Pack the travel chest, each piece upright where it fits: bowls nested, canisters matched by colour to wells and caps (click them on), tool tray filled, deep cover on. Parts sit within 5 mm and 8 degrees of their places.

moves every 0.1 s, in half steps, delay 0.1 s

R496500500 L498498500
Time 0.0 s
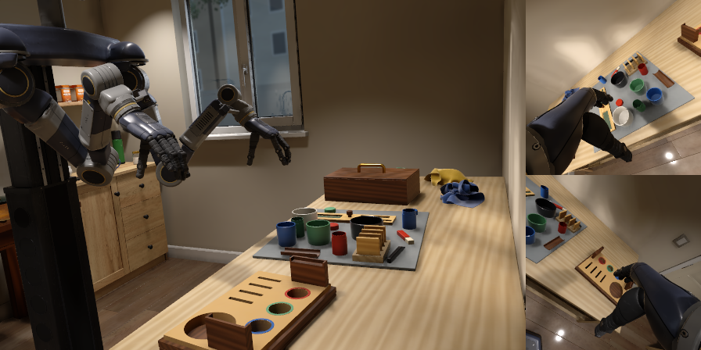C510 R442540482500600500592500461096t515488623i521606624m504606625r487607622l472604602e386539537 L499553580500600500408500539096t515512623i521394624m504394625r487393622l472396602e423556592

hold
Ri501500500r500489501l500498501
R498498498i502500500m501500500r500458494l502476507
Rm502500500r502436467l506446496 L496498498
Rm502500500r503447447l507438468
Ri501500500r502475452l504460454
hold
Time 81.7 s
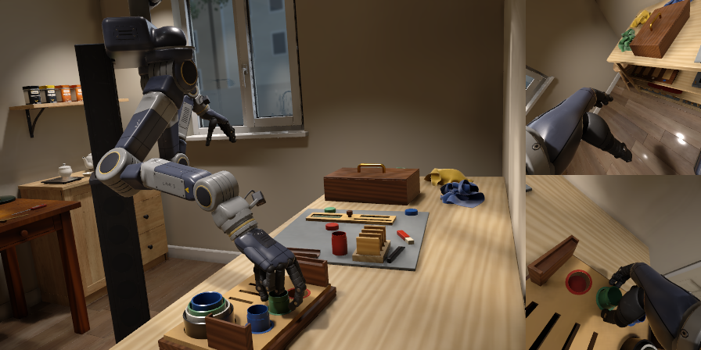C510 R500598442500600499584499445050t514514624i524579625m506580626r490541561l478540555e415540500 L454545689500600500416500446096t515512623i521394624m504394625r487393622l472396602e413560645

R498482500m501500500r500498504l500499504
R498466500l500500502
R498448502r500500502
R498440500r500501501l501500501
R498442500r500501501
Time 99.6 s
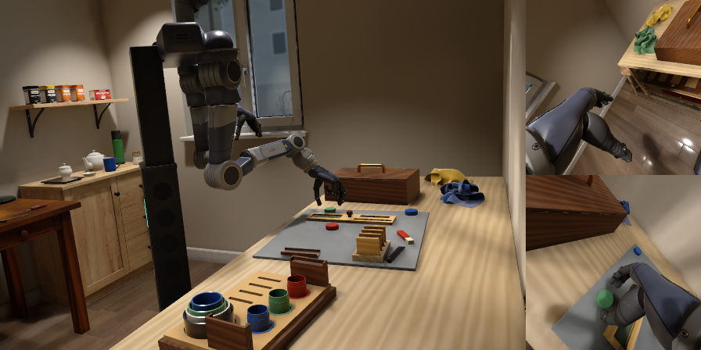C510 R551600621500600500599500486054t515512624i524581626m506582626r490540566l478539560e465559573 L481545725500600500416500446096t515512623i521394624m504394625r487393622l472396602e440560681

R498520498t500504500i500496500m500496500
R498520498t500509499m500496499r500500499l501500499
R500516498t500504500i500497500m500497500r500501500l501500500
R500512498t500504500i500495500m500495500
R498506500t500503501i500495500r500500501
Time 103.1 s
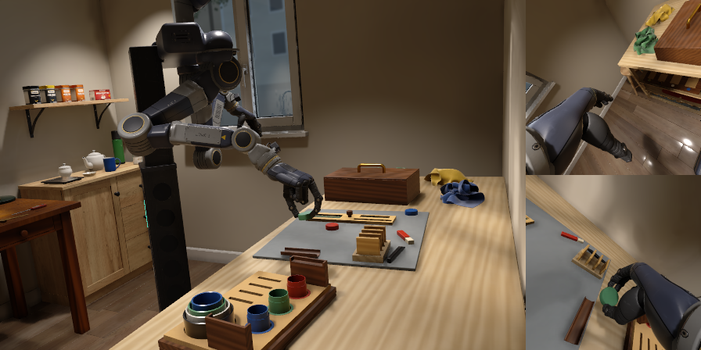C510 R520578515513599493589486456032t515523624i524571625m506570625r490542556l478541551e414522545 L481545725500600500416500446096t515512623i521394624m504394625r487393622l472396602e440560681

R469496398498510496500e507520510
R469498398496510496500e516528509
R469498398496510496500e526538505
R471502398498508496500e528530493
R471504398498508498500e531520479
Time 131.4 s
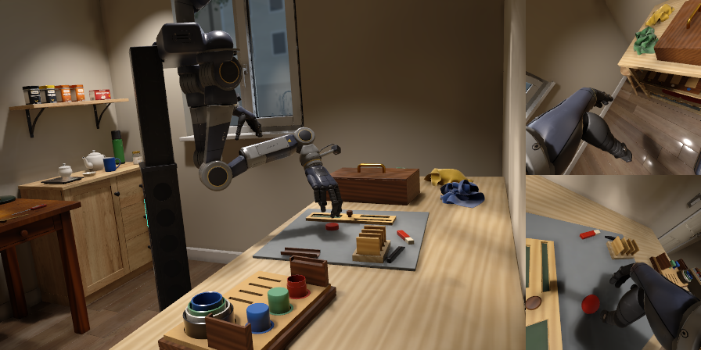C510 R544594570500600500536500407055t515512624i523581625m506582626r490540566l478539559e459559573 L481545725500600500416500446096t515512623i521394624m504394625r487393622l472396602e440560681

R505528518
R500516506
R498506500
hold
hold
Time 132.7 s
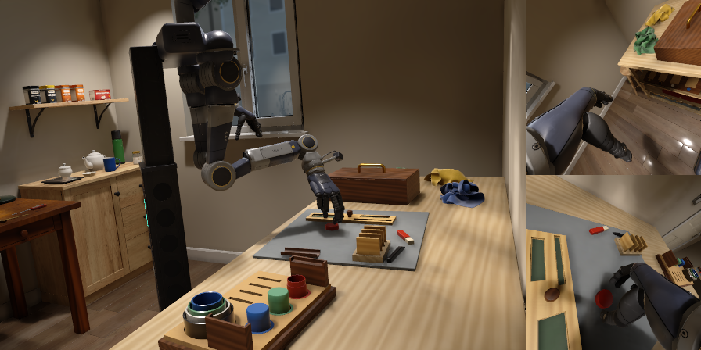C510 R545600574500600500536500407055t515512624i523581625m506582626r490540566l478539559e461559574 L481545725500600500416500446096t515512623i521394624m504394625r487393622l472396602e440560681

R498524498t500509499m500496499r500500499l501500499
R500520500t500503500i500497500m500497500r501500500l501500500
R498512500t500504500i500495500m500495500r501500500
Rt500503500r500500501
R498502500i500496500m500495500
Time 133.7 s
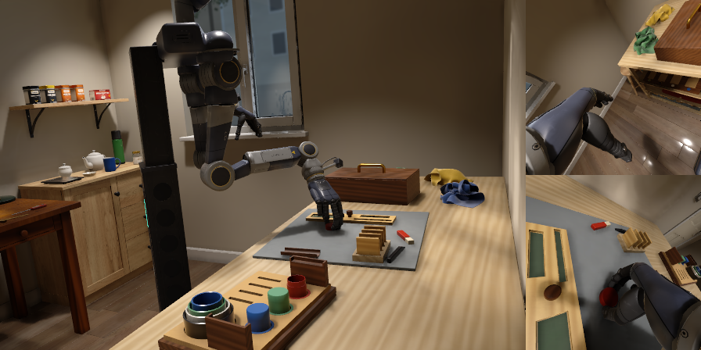C510 R545605574500600500535500406037t515519624i523572625m506572626r490540566l479539559e461559573 L481545725500600500416500446096t515512623i521394624m504394625r487393622l472396602e440560681

R500498498t503535489i499486496m500485494
R498484494t503534488i498484496m499484494r500500497l501500497
R495468484t503534488i498482495m499483494r500500497l501501497
R486456459498498500500m499482494
R477450435496496498500r500500497l500500498
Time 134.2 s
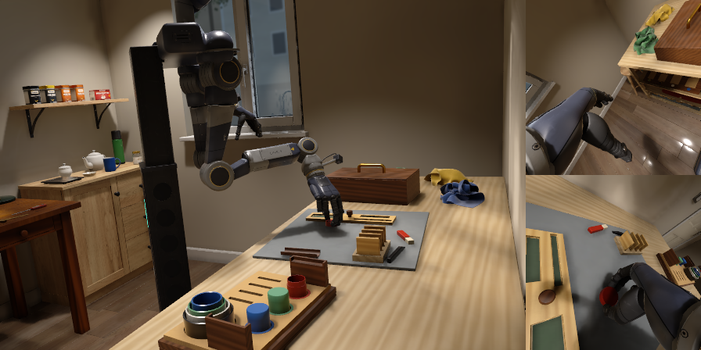C510 R545600571501600500536500407033t515523624i524571625m505570625r490540562l479539556e460559573 L481545725500600500416500446096t515512623i521394624m504394625r487393622l472396602e440560681

R470452416496494498500m500483494r500500497l500500498
R469458406496494498500
R469464404494494498500r500501497l500501498e455486480
R469468402494494498500
R467470400494492498500
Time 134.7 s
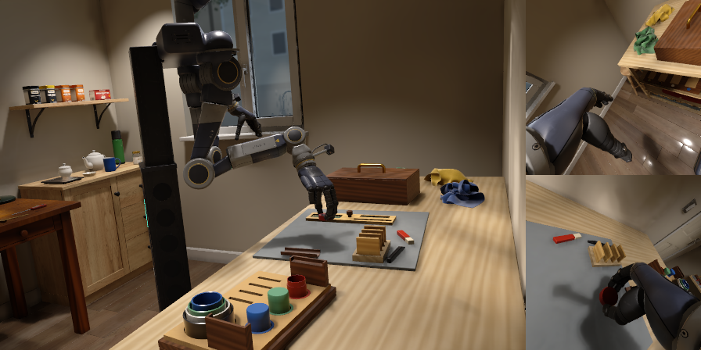C510 R537589547502600496541495409032t515523624i524571625m505570625r490540558l478540553e449556568 L481545725500600500416500446096t515512623i521394624m504394625r487393622l472396602e440560681

R465472400494492498500r500501499l500501499
R467476400494492496500
R467478398492492496500e470486499
R465482398492492496500r500501499l500501499e476488495
R465484398494492496500e484492495
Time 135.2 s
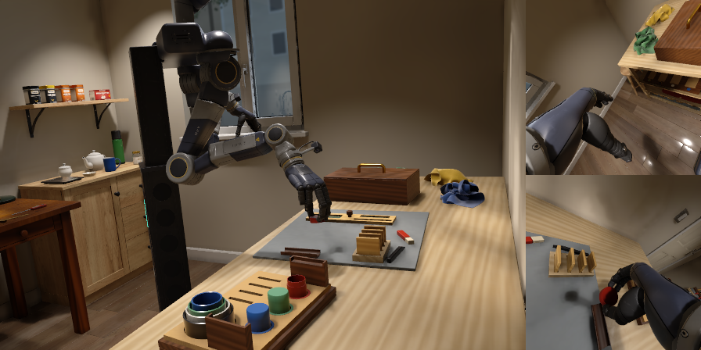C510 R528582519505599491548489413032t515523624i524571625m505570625r490541557l478541552e439552568 L481545725500600500416500446096t515512623i521394624m504394625r487393622l472396602e440560681

R465486398494494496500e491494490
R467488398494492496500r499501499e491490476
R467492398494492496500e486484461
R465494398492494496500e478474449
R465498398494494496500e475466443
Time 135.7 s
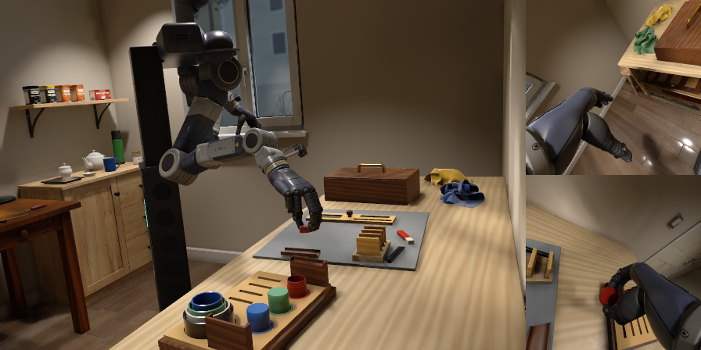C510 R519579490510599487554483417032t515523624i524571625m505570625r490543556l478542551e436549562 L481545725500600500416500446096t515512623i521394624m504394625r487393622l472396602e440560681

R465502398494494498500
R467512400494494498500
R469522406496494496500
R474532427
R480540451498500498500
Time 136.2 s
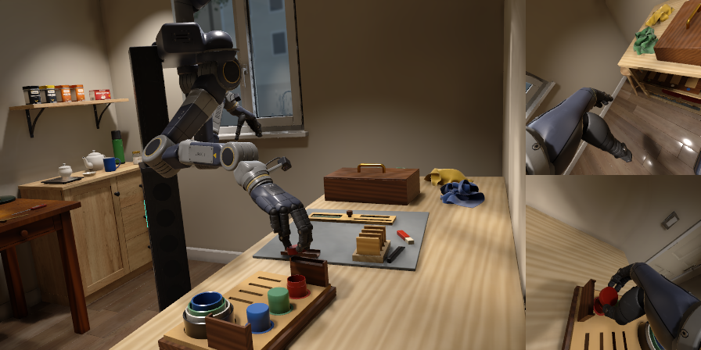C510 R510581462514598483558479421032t515523624i524571625m505570625r489543556l478542551e430538545 L481545725500600500416500446096t515512623i521394624m504394625r487393622l472396602e440560681

R489540477498500500500
R496532496
R500518504
R500506504
hold
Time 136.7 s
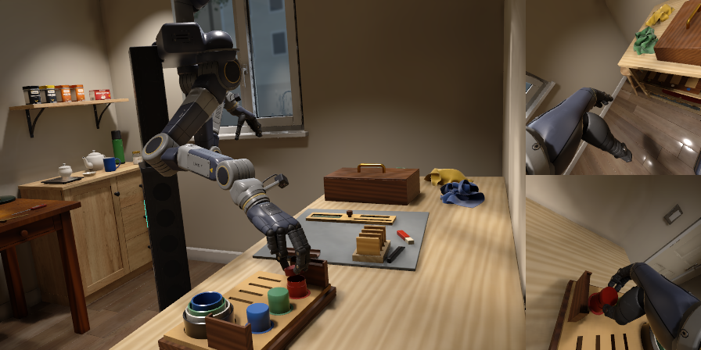C510 R509589458514598483558478422032t515523624i524571625m505570625r489543556l478542551e431537542 L481545725500600500416500446096t515512623i521394624m504394625r487393622l472396602e440560681

hold
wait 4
R498502504498500500500
R498504504
R498506502
R498506500
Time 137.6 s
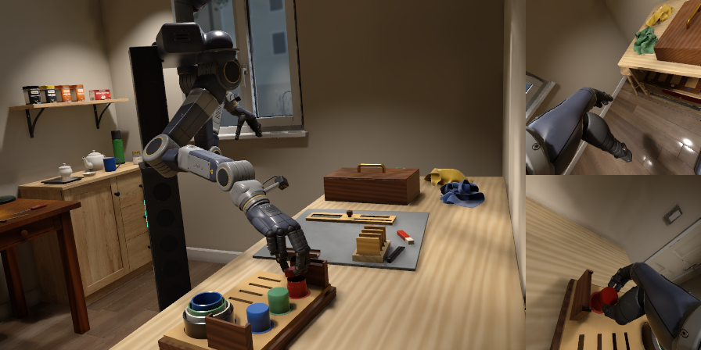C510 R508590458514597482558477422032t515523624i524571625m505570625r489543556l478542551e431538543 L481545725500600500416500446096t515512623i521394624m504394625r487393622l472396602e440560681

R502506500
R504504496502500502500
R504502492506500504500
R504502492512500509500
R504502494515500513500
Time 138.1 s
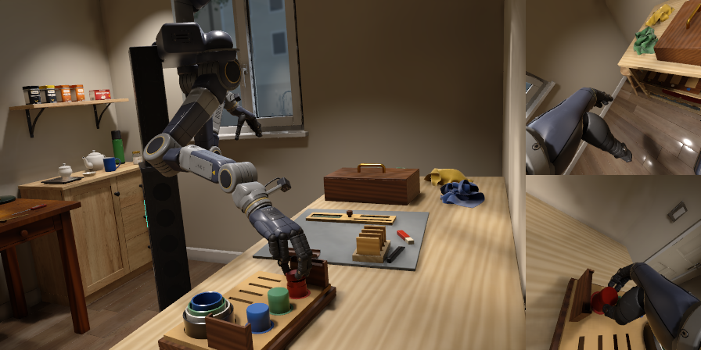C510 R509592457511598485558481421032t515523624i524571625m505570625r489543556l478542551e432537540 L481545725500600500416500446096t515512623i521394624m504394625r487393622l472396602e440560681

R502502494517500513500
R502502498515500511500
R500502500510500508500
R498504502506500506500
R498506502504500502500
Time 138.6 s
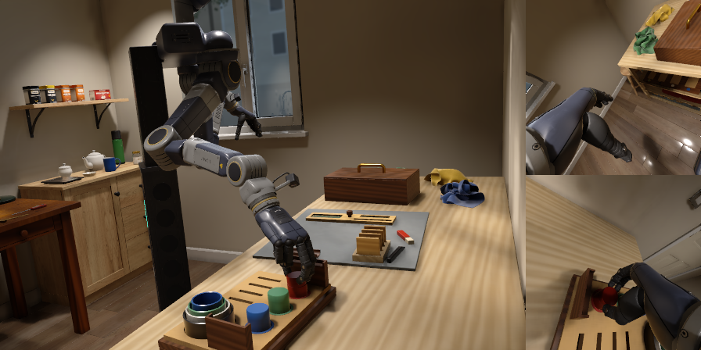C510 R509593457501600498560498420032t515523624i524571625m505570625r489543556l478542551e436531531 L481545725500600500416500446096t515512623i521394624m504394625r487393622l472396602e440560681

R500508502
hold
R498504502
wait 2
R500506502
R500512502
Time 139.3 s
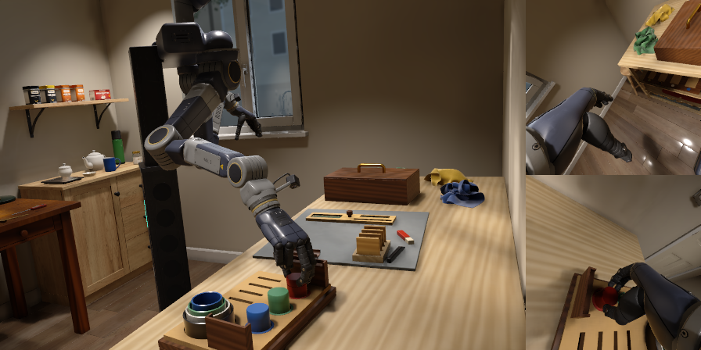C510 R509594457501600499560499420032t515523624i524571625m505570625r489543556l478542551e436531530 L481545725500600500416500446096t515512623i521394624m504394625r487393622l472396602e440560681

R498516502
R498520502
R500522502
R500526502
R500528502t505534488i497482495m501485495
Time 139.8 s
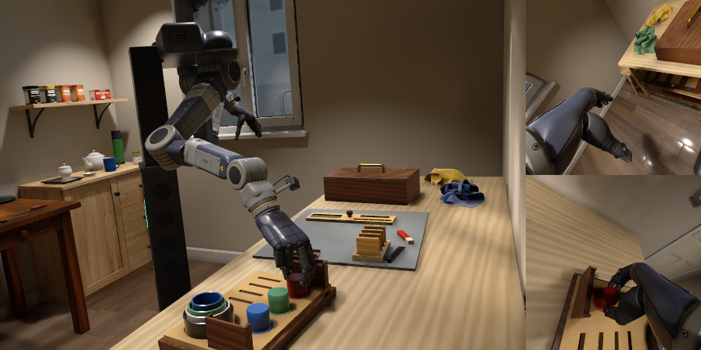C510 R509595456501600499560498420032t514523624i524571625m505570625r489543556l478542551e437531530 L480545726500600500416500446096t515512623i521394624m504394625r487393622l472396602e440560681

R500502498500500500500t504534488i498484496m500484494
hold
hold
hold
R500502502
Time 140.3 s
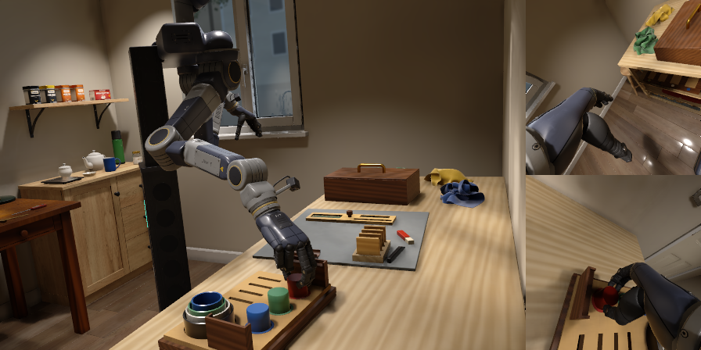C510 R509595456501600498559498420032t514523624i524571625m505569624r489543556l478542551e437531530 L481545725500600500416500446096t515512623i521394624m504394625r487393622l472396602e440560681

hold
Rt503528492i498486497m500487496
Rt501511498i499495499m500495499
Rt500499500i500501500m500501500
Rt500498500i500502500m500502500
Rt500497500i500503500m500503500
Rt500497500i500504500m500504500
Rt501491500i500508500m500509500r500498503l500500502
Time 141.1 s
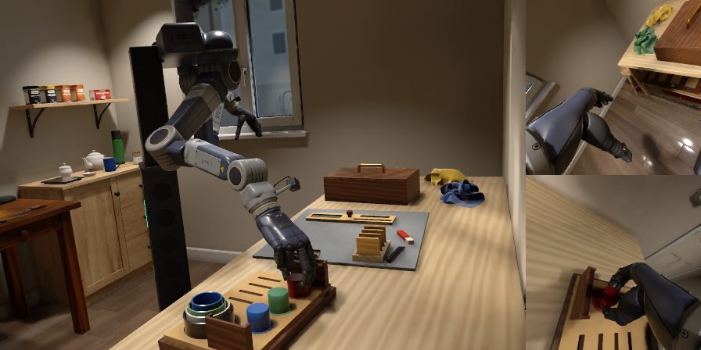C510 R510595456501600499559498420038t514520624i524573625m505572625r489543556l478542551e437531530 L481545725500600500416500446096t515512623i521394624m504394625r487393622l472396602e440560681

Rt501494500i500505500m501507500r500498506l501498505
Rr500499504l501497505
Rr500499507l501499504
R498496500l500500502
R498486500t500501500l500500502
